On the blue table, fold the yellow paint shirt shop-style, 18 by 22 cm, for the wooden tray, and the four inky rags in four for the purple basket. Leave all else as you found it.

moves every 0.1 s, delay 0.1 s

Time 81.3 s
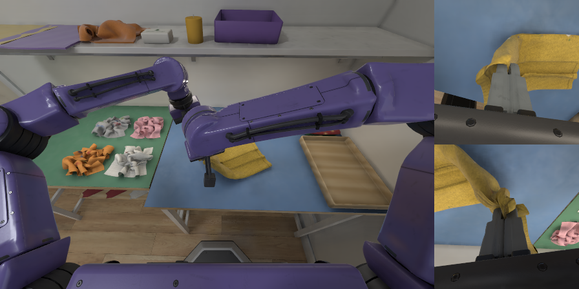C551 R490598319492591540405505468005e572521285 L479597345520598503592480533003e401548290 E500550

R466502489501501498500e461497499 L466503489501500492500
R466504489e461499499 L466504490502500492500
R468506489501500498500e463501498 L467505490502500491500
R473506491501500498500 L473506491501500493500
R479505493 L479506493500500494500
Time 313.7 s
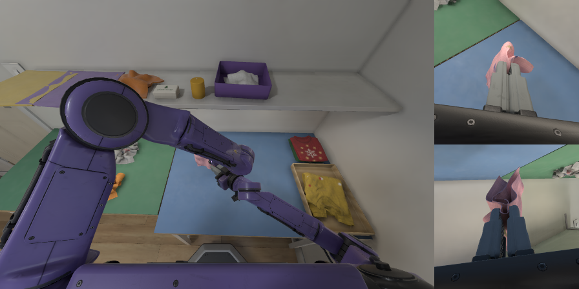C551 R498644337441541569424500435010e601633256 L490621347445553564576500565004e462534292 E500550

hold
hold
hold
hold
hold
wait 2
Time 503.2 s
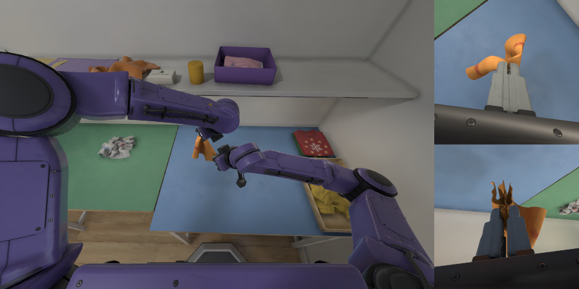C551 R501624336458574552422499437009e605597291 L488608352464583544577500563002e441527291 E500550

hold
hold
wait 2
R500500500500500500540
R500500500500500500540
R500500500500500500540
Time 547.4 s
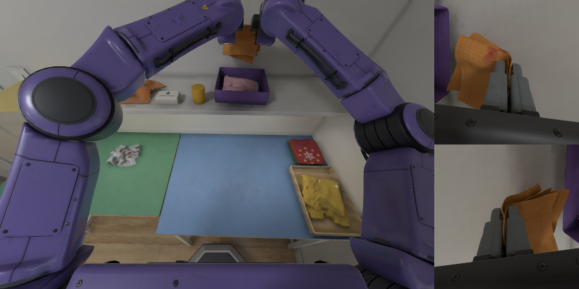C551 R538534406502537593493593463008e589550300 L513533407513537592499407537008e453532294 E500550

R505511510502500499500 L505511510
R506515513 L506515513502500500500
R506519513503500499500 L507519513502500500500
R506521511e505515503 L506521512503500501500
R505522508502500500500e507516502 L505522509
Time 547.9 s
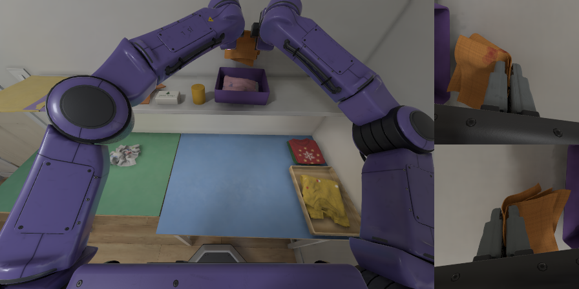C551 R540540410503535594494594465008e590553300 L515539411513535593499406535008e456537295 E500550

R504523505e507514501 L504524506
R503524504 L504524503
R502525502 L502525502
R502525499498500500500 L502525499498500500500
R500525495496500500500 L500524495496500500500e492502503
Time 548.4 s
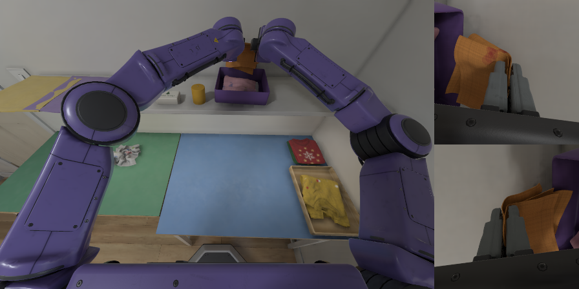C551 R542549412503534594494594466008e593558301 L516549413513534593500406534008e457539297 E500550

R499523489494500501500 L499522489494500500500
R498519484493500501500 L498519484493500500500
R499516480493500501500 L498517480493500501500
R498515478493499500500 L498515478492501501500
R499516478493499500500e510503496 L498515477492501501500
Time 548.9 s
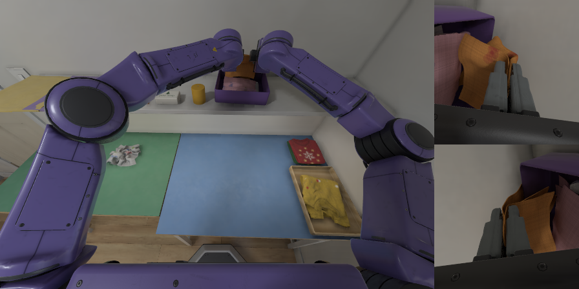C551 R542557406502542591493590458008e597559299 L516557407513542590500410543008e452536296 E500550

R498516478492499500500e509504496 L498515478492501501500
R498517478491500501500e508505497 L498516478491500501500
R497516478491500501500 L498516478491500501500
R497515477491500501500 L498515477491500501500
R498514477491500500500 L498514477492500501500
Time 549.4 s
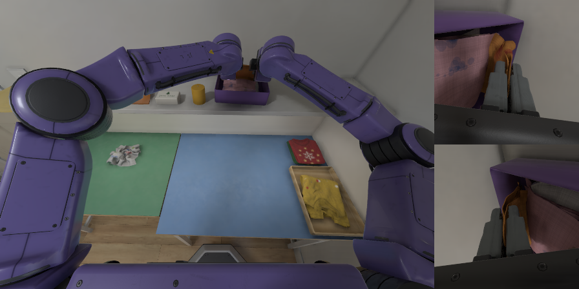C551 R541564397501552585493585448008e600561297 L515564398513552584501415553008e446533295 E500550

R498511480493500500500 L498511480493500501500e490497498
R499509485494500500500 L498509484494500500500
R500506491
hold
hold
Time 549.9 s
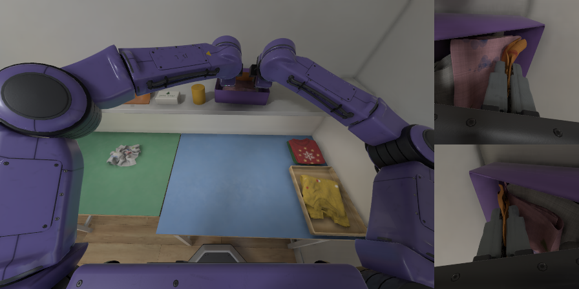C551 R540568391501558581492581442008e602561296 L514567393513558580502419559008e444532294 E500550

hold
L500500499
hold
R499500500500500500512 L500500499500500500512
L500500500
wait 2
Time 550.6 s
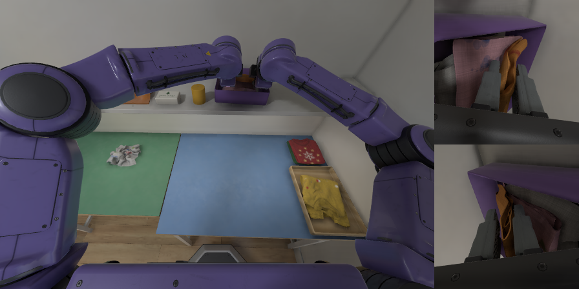C551 R540568391501558581492581442020e602561296 L514567392513558580502419559020e443532294 E500550

R500499499 L500499499
R501498498 L499498498
R502496495 L497496495
R505493491 L493493492
R508489486 L489489488
R512485482 L484486485
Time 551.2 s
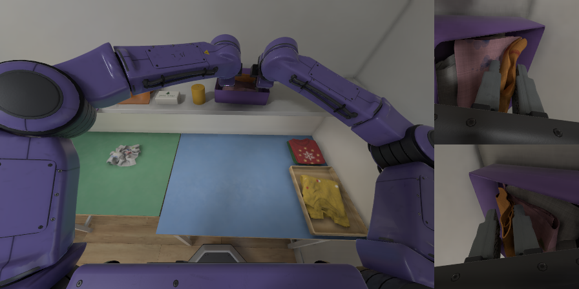C551 R542565388501558581492581442020e604560295 L512565390513558580502419559020e441530292 E500550

R516482478 L480483482499500500500
R519481476498500500500e517496486 L477480479498500501500
R519477473496500501500e515494486 L477477477496500501500
R517473472494500501500 L478473475494500501500
R513468471491500501500 L482468474491500501500
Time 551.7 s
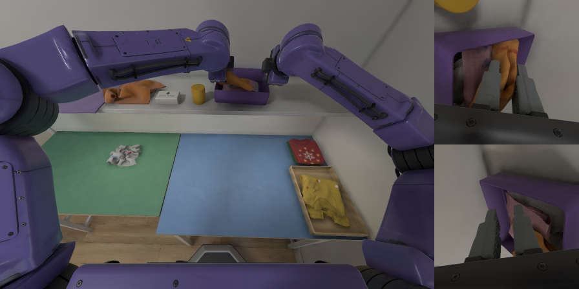C551 R549558380500561580492579440020e610557289 L504557382512561578502421561020e432524287 E500550

R509463472488500501500 L485463474488500501500
R506462474486500501500 L489462476486500501500
R504463478486500501500 L492463479486500501500e506495496
R501471484489500501500 L496471485488500501500e508497499
R501482491493500500500 L498482491
